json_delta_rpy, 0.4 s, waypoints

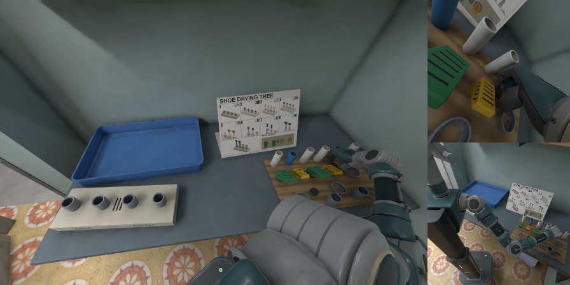R 95 -756 852, -9 -17 -98, 88 -48 1, 25, tips 15 27 124, 23 67 125, 6 68 125, -10 40 63, -21 40 56. Base. Head -37 48. Camera 112 -54 1475, 53 -40 -75, -60 -80 0

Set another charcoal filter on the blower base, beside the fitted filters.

{"arm": {"position": {"x": -0.1, "y": -0.1, "z": 49.4}, "grip": 0.11, "thumb": {"thumb_x": 1.0, "thumb_y": 10.0, "thumb_z": -2.0}, "index": {"index_x": -0.3, "index_y": -4.6, "index_z": -0.9}, "middle": {"middle_x": 0.0, "middle_y": -5.9, "middle_z": -2.0}, "ring": {"ring_x": 0.1, "ring_y": -0.1, "ring_z": -3.9}, "little": {"little_x": -0.2, "little_y": 0.9, "little_z": -3.2}}}
